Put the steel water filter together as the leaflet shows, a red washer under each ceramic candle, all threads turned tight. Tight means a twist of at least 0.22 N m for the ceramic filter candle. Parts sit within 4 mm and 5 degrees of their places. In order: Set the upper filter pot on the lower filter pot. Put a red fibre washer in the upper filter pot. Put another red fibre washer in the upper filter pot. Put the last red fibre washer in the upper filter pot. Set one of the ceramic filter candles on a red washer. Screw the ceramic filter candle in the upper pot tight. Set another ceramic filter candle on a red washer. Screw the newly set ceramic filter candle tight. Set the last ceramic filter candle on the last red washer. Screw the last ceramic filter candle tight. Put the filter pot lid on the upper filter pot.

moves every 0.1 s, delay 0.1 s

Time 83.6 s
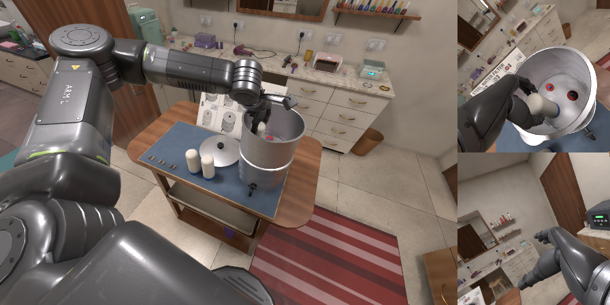C548 R629526243484530594591468526096t515488623i521606624m504606625r487607622l472604602e628601180 L530595359500600499451500413046t516485624i524424625m506423625r490458556l478458551e446534332 E530548

L502484499t500503500i500497500
L501479499m500498500
L501481499t500501500r500501502l500501501
Li500499500r500502506l501502505
Lt499499500m501499500r500501505l501502504
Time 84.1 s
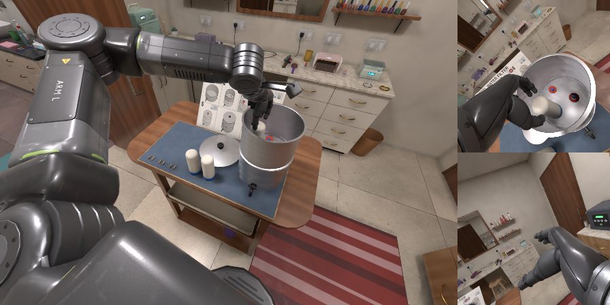C548 R629526243484530594591468526096t515488623i521606624m504606625r487607622l472604602e628601181 L530588359500600500451500413052t516487624i524421625m506421625r490458557l478459551e445530331 E530548

L502501500l501502506
Lr500499504
Ll500501504
hold
L502500499500490501500t500494500i500505500m500505500r500501503
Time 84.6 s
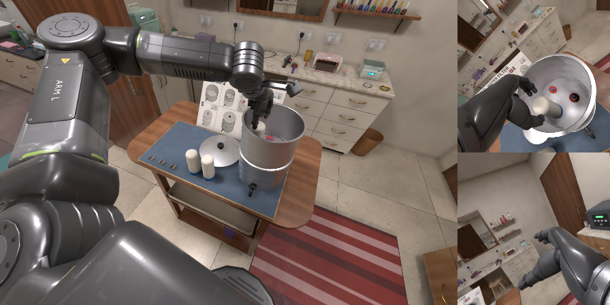C548 R629526243484530594591468526096t515488623i521606624m504606625r487607622l472604602e628601180 L530587359500600499451500413052t515487624i524420625m507420625r490459564l478461559e445530331 E530548

L502500499500473501500t500489500i500511500m500511500r500501502
L503501499500458500500t500488500i500512500m500512500e513493501
L503501500501453500500t500496500i500502500m500502500
L502501500501451501500t500501500i500501500m500501500
L501501500500451501500t500498500i500502500m500502500e522499501
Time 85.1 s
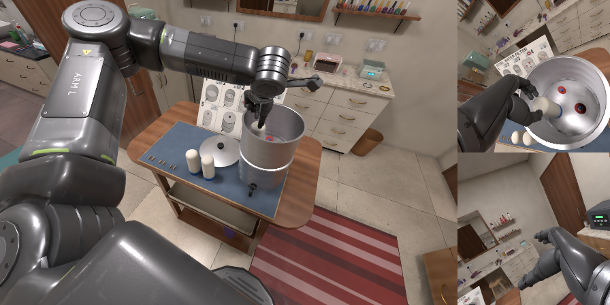C548 R629526243484530594591468526096t515488623i521606624m504606625r487607622l472604602e628602181 L530587359501600500505500400032t515476624i524429625m507429625r490460566l478461559e457526332 E530548

L501501500500451501500t501493499i499505499m500505499r500500499
L501501500500451501500t500499500i500501500m500502500r500500501e521494497
L502506500500462501500t500497500i500501500m500501500r500501500
L502513500500479500500t500492498i500504499m499504499r500500498l501499498
L501516500500506500500t500499500i500500501m500501500r500500499l501500500e475506505
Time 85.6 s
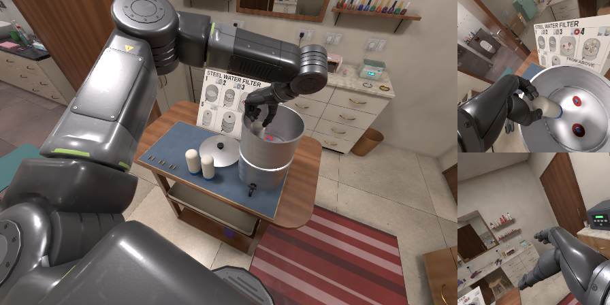C548 R629526243484530594591468526096t515488623i521606624m504606625r487607622l472604602e628601181 L530589359500600500572500430026t515473624i524432625m507432625r490460566l478461559e477524331 E530548

L501511500500534500500t500502501i500499501m500500501r500500501e452499504
L501510499499554500500t500504501i500498501e434505505
L502509499499561501500t499504501m500499502r500500501e423514505
L502509499499562501500m500499502e420519501
L502509498499563501500t498505501e421522496
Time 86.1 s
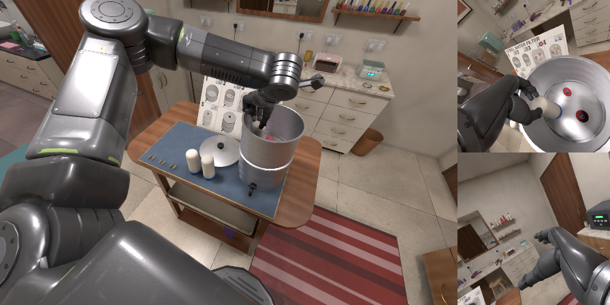C548 R629526243484529594591468526096t515488623i521606624m504606625r487607622l472604602e628601181 L530590360501600500513500401024t516472624i524433626m506432625r490460566l479461559e465525333 E530548

L501509498500561501500e425523492
L501509498500556500500e435524490
L501509498500551500500t498506501m500501500e446524490
L501508499500547500500e455523491
L501508499500545500500m501502500
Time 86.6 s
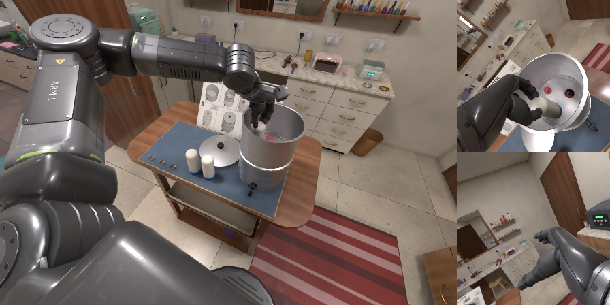C548 R629526243484529594591468526096t515488623i521606624m504606625r487607622l472604602e628601181 L531590360500600499433499426025t515472624i523433626m506431626r490460566l479461559e442531330 E530548

L500508499500544500500t498506502
L500508499500545499500t499506502m501502500e482537501
L500508500500546499500t499506502e489546504
L500508500500549500500m500502499e501549507
L500509501500554500500t498507501
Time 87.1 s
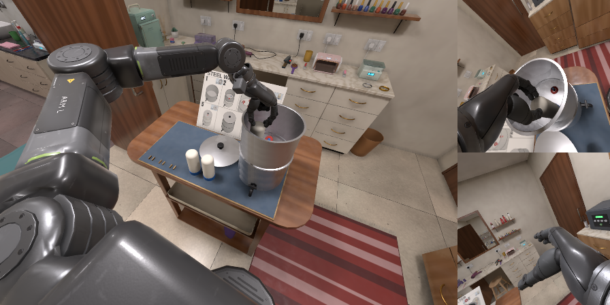C548 R629526243484529594591468526096t515488623i521606624m504606625r487607622l472604602e628602181 L531590359500600500400500500026t516473625i523433626m507432626r490460566l479461559e440542332 E530548

L500509501500560500500m499502499
L501509501500562500500m499502499
L501506500499552499500t498504500
L500500500499529500500t499500500m500502500
Re512481493 L499496500501500500500t500498499e486497499
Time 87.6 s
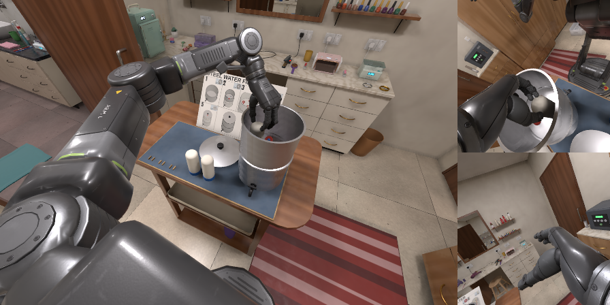C548 R629526243484530594591468526096t515488623i521606624m504606625r487607622l472604602e627602181 L530591359500600499439501579033t514480626i523433626m506433625r490460566l479461559e459552337 E530548

L499496500502470501500t500496499e456497496
L499498499501450501500t501495499e437499490
L500499498500443500500m500500501
L501500498501444499500t501497500
L502500499501447499500e451491484
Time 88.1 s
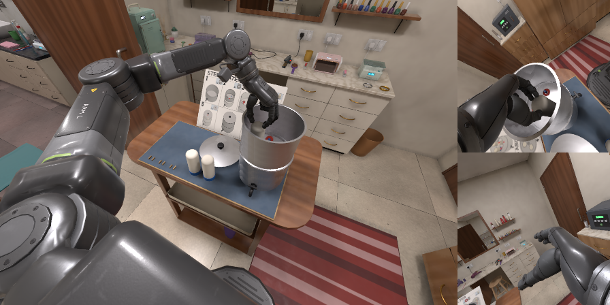C548 R629526243484530594591468526096t515488623i521606624m504606625r487607622l472604602e628601181 L530589359499600499404500528028t514475624i524432626m506432626r490460566l479461559e448549335 E530548

L503501499501451500500
L503501499500453500500m500501499
L503501498500454500500m500500499
L502500498500453500500e485490493
L502500498500452500500m500499500
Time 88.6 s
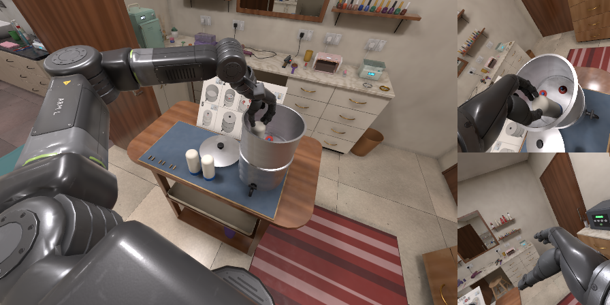C548 R630526243484530594591468526096t515488623i521606624m504606625r487607622l472604602e628602181 L530589359500600500415500447026t515474625i524432626m506433625r490460566l479461559e438542331 E530548

L503501498500451500500
L503502499500447500500e514494503
L503502500500442500500
L503501500500439501500e531491504
L503501500499439501500
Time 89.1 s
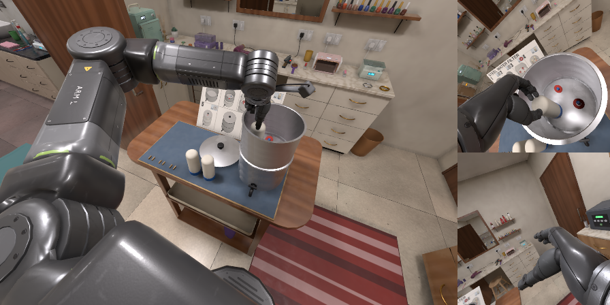C548 R629526243484530594591468526096t515488623i521606624m504606625r487607622l472604602e628601181 L530589359501600500490500401027t515474625i524432626m506432625r490460566l479461559e452536334 E530548

L502501499499439501500e533492500
L501502499499439501500e531489497
L501504499500456501500
L501510499500478501500
L501511499499510501500e471502503
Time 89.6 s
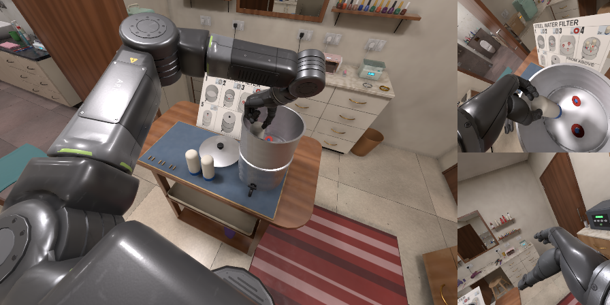C548 R629526243484530594591468526096t515488623i521606624m504606625r487607622l472604602e627602181 L530590359500600501572500430027t515474625i524432626m506432625r490460566l479461559e476531334 E530548

L501509499499538500500
L501508498498556500500
L501508498499562501500m500502501e422508500
L502508499499562501500e421512496
L502508498499563501500e421518492
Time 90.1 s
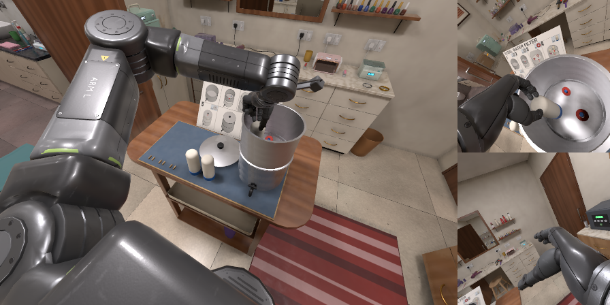C548 R629526243484529594591468526096t515488623i521606624m504606625r487607622l472604602e628601181 L530590360500600501508501400028t516475625i524432626m506431625r490460566l479461559e463530334 E530548

L502508498499559501500t498498499m501502501e428522490
L501508498499554500500e438522488
L501508498499551500500e448521488
L501508499499547500500t498497500e459521490
L501508499499545500500t498499500m500501501e470521493
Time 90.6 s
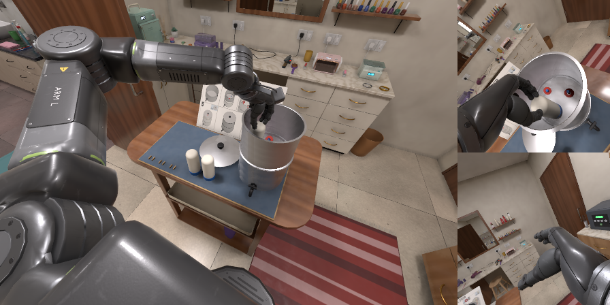C548 R629526243484529594591468526096t515488623i521606624m504606625r487607622l472604602e628602181 L531590360500600501424500435028t515475624i524432626m507431625r490460566l479461559e441535331 E530548

L501508499499545500500t500496499i500503499m500502500r500500499e478523496
L501508499499544500500t500493498i500504499m500503499r500500497l500499498e486531500
L501507500499545501500l501500497e495542504
L501507500499549501500t500493499r500500497l501500497e507542507
L501507500499555501500r500500497l500500498
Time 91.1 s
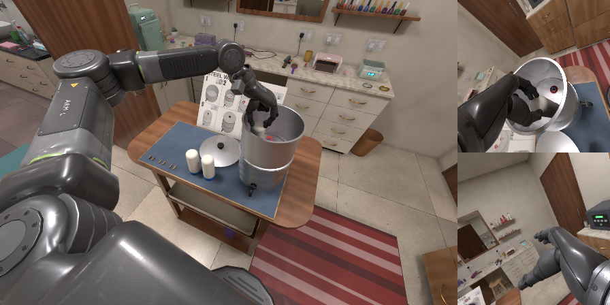C548 R629526243484529594591468526096t515488623i521606624m504606625r487607622l472604602e628602181 L531591360500600500400500503027t516475624i524434625m507431625r490460564l479461557e440545332 E530548

L501507499499561500500r500500497l500499498
L501507499499562500500r500499498
L501507500499548500500l500499499e531504504
L501507500500525500500r500499499l500499499e510500501
L501506500500508500500r500499499
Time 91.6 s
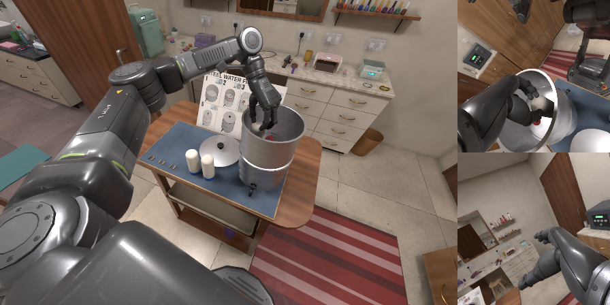C548 R629526243484530594591468526096t515488623i521606624m504606625r487607622l472604602e628601181 L530591359500600500440500580027t516475624i524434625m507431625r490459561l479460555e460552337 E530548

Lr500499498
hold
L502505500t500495499m500503500
L502501500t500499500i500501500m500501500r500500501
L501497500500495500500t500501500i500499500m500499500
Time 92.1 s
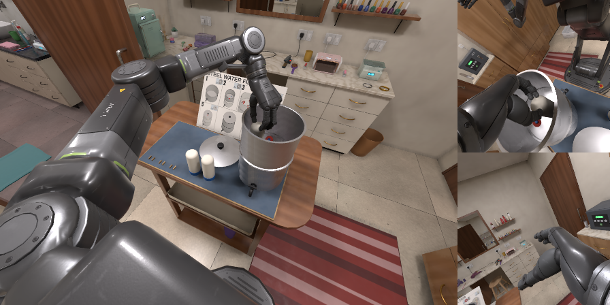C548 R629526243484530594591468526096t515488623i521606624m504606625r487607622l472604602e628602181 L530591359500600500442500581027t516475624i524434625m507431625r490458559l479459554e462551337 E530548

L501497500500475500500
L501498500501454500500m500499500e442501492
L500500499501444500500i500498500m500501500r500500502l500500502
L501499498500443499500r500501503l500501502e438493484
L502499498500446499500r500500502l500501502
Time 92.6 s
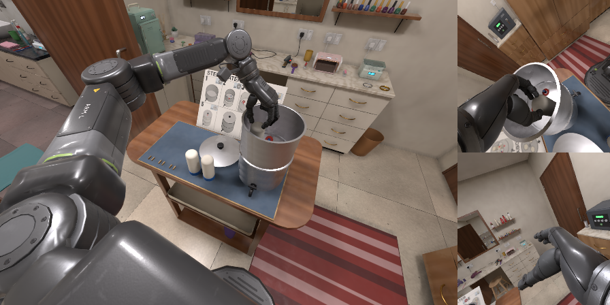C548 R629526243484530594591468526096t515488623i521606624m504606625r487607622l472604602e628601180 L530590359499600500409499542029t516475624i524433625m507430625r490459560l479459554e448549335 E530548

L503499498500450499500t499500500i500499500r500500502l500501502e460485485
L503501498500453499500r500500502l501501502
L502501498500454499500m500499500l501501502
L502501498500454500500r500500502l500500502
L502501499500453500500e493489495
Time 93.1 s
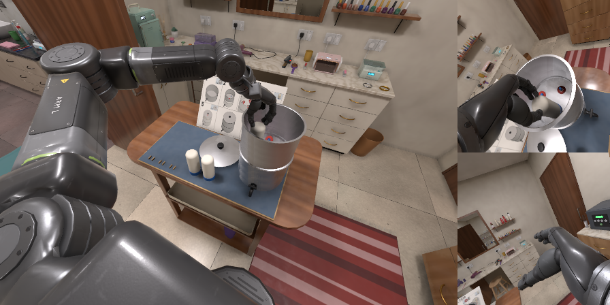C548 R630526243484529594591468526096t515488623i521606624m504606625r487607622l472604602e628602181 L530590359500600500412500452029t515476624i524431625m507431625r491459564l479461558e438541331 E530548

L503501499500451500500r500501502l500500501
L503501499500448500500
L503501499499444501500e520492504
L502501500499441501500
L502501501500439501500
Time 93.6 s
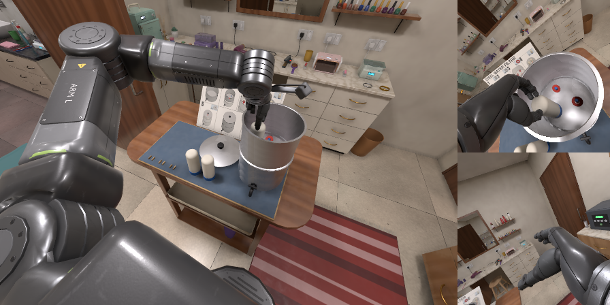C548 R629526243484530594591468526096t515488623i521606624m504606625r487607622l472604602e628601181 L530590359501600500471500404030t515476624i524431625m507430625r491460566l479461559e450534333 E530548

L502502500500439501500e534498502
L502502499499439501500e533491498
L502503499499447501500e524490496
L502507499500468501500
L501511500500497501500
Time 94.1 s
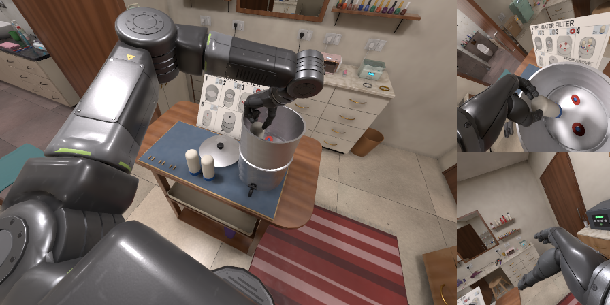C548 R629526243484530594591468526096t515488623i521606624m504606625r487607622l472604602e628601181 L530590359500600500570500429030t515476624i524431625m507430625r491460566l479461559e475529333 E530548

L500509500499529500500m500501501e456500504
L501507499498550500500m500498501e436499503
L501507498499560500500t500495499i499502500m500500501r499500499e425503501
L502507498499562501500t500492499i499503500m500501500r500500497l500499498e421510498
L502506499499562501500m500503500l501500497e420516495
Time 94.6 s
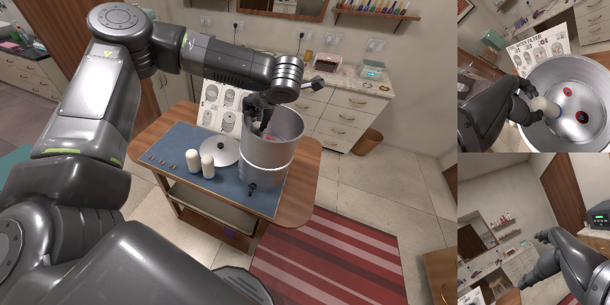C548 R629526243484529594591468526096t515488623i521606624m504606625r487607622l472604602e628601181 L530591360500600501516500401031t516476624i524431625m506428625r490460566l479461559e465528333 E530548

L501506499499561501500t499493499i500503499r500500497e424523492
L501506499500557500500m500504499r500500497l500500498e431522489
L501506499500552500500m500503499l500499498
L501506499500547500500m500504500r500499498
L501506500499545500500m500504499r500499498l500499498
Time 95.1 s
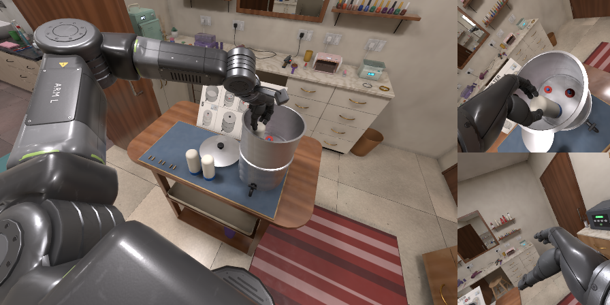C548 R629526243484529594591468526096t515488623i521606624m504606625r487607622l472604602e628601181 L530591359499600500435500424030t516475624i524431625m506428625r490460562l479461556e443532331 E530548

L501506500499543499500
L502506500499544499500r499499499e481532499
L502505500500545500500e490542503
L502505500500548500500e501546506
L501505501500553500500e514538507
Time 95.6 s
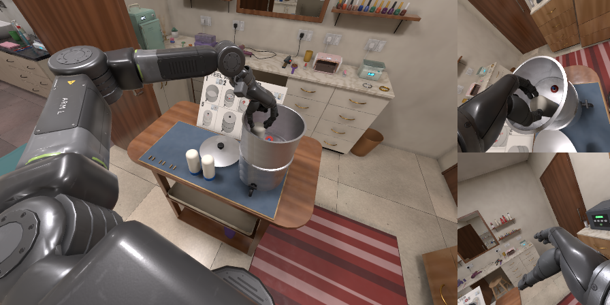C548 R629526243484529594591468526096t515488623i521606624m504606625r487607622l472604602e628602181 L531592359499600500400499497030t516475624i524431625m506428625r490459560l478459554e439543332 E530548

L501505500499558500500e526525508
L502505500499562500500e538514508
L502504500499555499500e539507507
L502499500499534499500
L502495500500507500500
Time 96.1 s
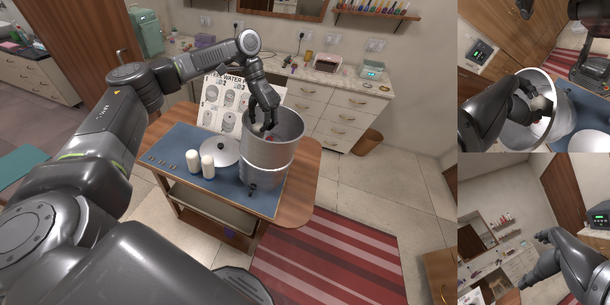C548 R629526243484530594591468526096t515488623i521606624m504606625r487607622l472604602e628602181 L530592359500600500438500578030t517475624i524431625m506428625r490459560l478459554e459552337 E530548

L502495499500475500500
L501498499500453500500m500501500
L499500499500442500500t500506501i500497501m500499501r500500504l500501504e433500488
L500500498501442500500
L501500498501446499500t500506501m500499501r500500504e449490484
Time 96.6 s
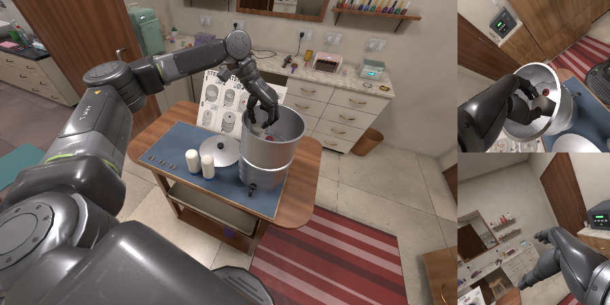C548 R629526243484530594591468526096t515488623i521606624m504606625r487607622l472604602e628602181 L530590359499600500405499531025t515472624i523432625m506431624r490459562l478460556e449551335 E530548

L503500498501451499500l500500502
L503500499500453499500r500500502l501500502
L503500498500453499500
L502501499500454500500e484491493
L502501499500452500500r500501501
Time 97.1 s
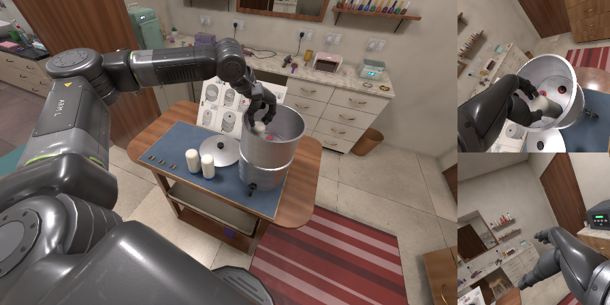C548 R629525243484530594591468526096t515488623i521606624m504606625r487607622l472604602e628601181 L530589359500600500414500450030t515476624i523431625m506430625r490459565l479461559e438544331 E530548

L503501499500451500500
L503502499499447500500e511492502
L503501500499444500500
L502501500500440501500
L502501499500438501500e535496504
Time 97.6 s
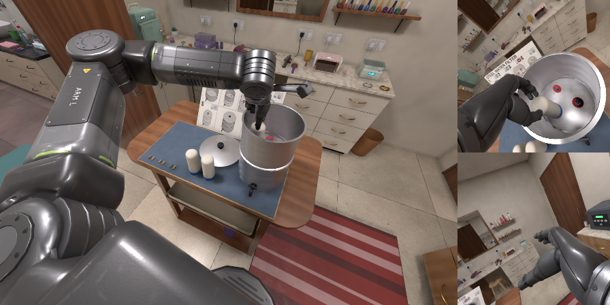C548 R629526243484530594591468526096t515488623i521606624m504606625r487607622l472604602e628601181 L530589359501600500475500403030t515476624i523431625m506430625r490460566l479461559e451537334 E530548

L502502499499439501500e534489500
L502502500499439501500e533477494
L501504500500451501500e523476492
L501508499500473501500e504485495
L501510499500504500500e478495501
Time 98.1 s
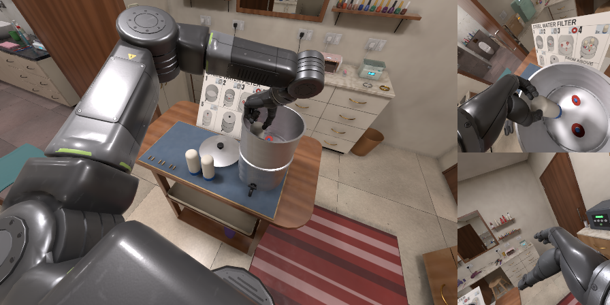C548 R629526243484530594591468526096t515488623i521606624m504606625r487607622l472604602e628601181 L530590359500600500568500426030t515476624i523431625m506430625r490460566l479461559e476529333 E530548

L501508499499534500500e453499504
L501507499498553500500e434506505
L501507499499561501500m500502501
L502506499499562501500t499499500
L502506498499562501500t498498500
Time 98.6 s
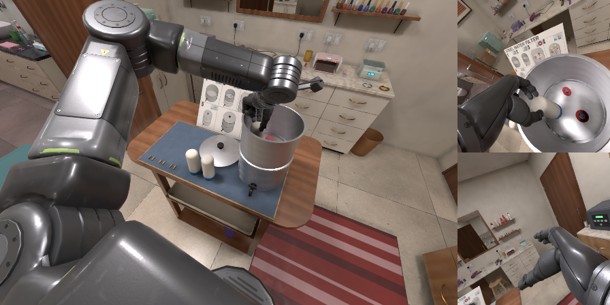C548 R629526243484529594591468526096t515488623i521606624m504606625r487607622l472604602e628601181 L530591360500600501512501401032t516477624i523431625m506430625r490460566l479461559e464527333 E530548

L502506498499560500500e425521491
L501506498500556500500m501502501e434522489
L501506499500551500500e446521489
L501506499499547500500t498497500m501503501e456520490
L501507499499545500500
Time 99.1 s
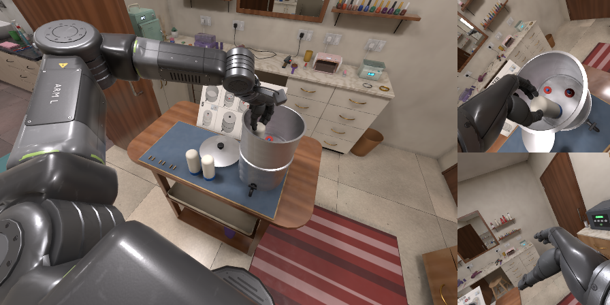C548 R629526243484529594591468526096t515488623i521606624m504606625r487607622l472604602e628602181 L531591360500600501427500432031t515477625i524431625m507430626r490460566l479461559e442532331 E530548

L501507499499544500500
L501507500500544500500m500503500e484536501
L501507500500545500500e491546504
L500507500499548500500t499496499m499503500e502548507
L500507500499555501500
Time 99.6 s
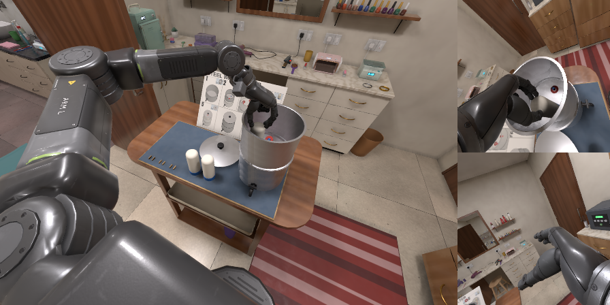C548 R629526243484529594591468526096t515488623i521606624m504606625r487607622l472604602e628601181 L531591359500600501400500500031t515477625i524431625m507430626r490460566l479461559e440543332 E530548

L501507501499560501500t499496499
L501507500500562501500t499496499m500504499
L501507500499552500500
L501506500499530500500
hold
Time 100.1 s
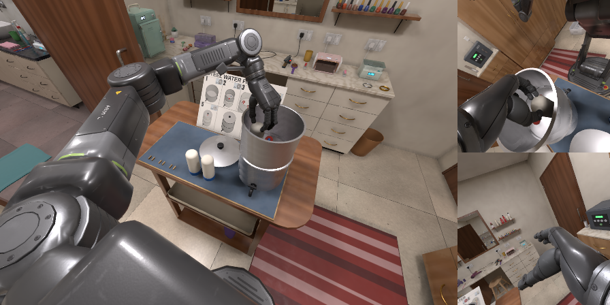C548 R629526243484530594591468526096t515488623i521606624m504606625r487607622l472604602e628602181 L530592359500600500439500579031t515476624i524431625m506430625r490460566l479461559e459552337 E530548

hold
hold
Lt498495499
L501505500
L501501500m500504499
L501497500501498500500
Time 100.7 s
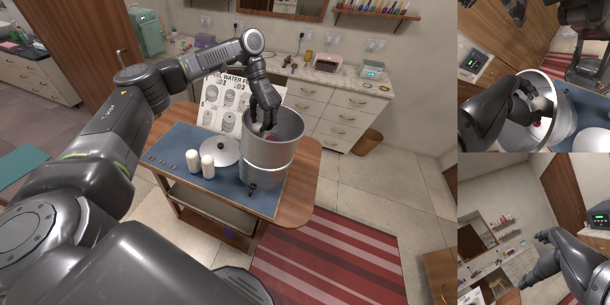C548 R629526243484530594591468526096t515488623i521606624m504606625r487607622l472604602e628602181 L530592359500600499442500581030t515476624i524431625m506430626r490460566l479461559e462552337 E530548

L501496500501480500500e466497498
L501497500500458500500e445497493
L500499499500444500500t501501501m500499500
L500500498500441500500t501503501m500497501
L501500498501445499500t502504501e446492484
